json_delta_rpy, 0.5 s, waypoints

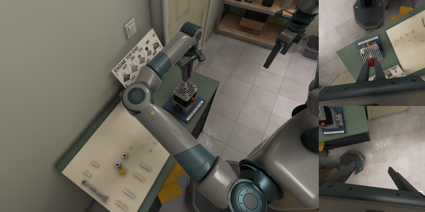R 353 -402 327, 0 0 -100, 0 -100 0, 128. L 582 -30 275, 0 1 -100, -2 100 1, 18. Base. Camera 168 412 988, 44 -27 -86, -62 -78 -6

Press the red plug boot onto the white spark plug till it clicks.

{"right": {"position": {"x": 0.4, "y": 1.0, "z": 0.7}, "rotation": {"roll": 0.0, "pitch": -0.1, "yaw": 0.0}}, "left": {"position": {"x": 0.3, "y": -2.8, "z": -14.0}, "rotation": {"roll": -0.2, "pitch": -0.3, "yaw": 0.0}, "grip": 0.00}, "base": {"forward": 0.1, "left": -0.5, "turn_left": 0.0}}
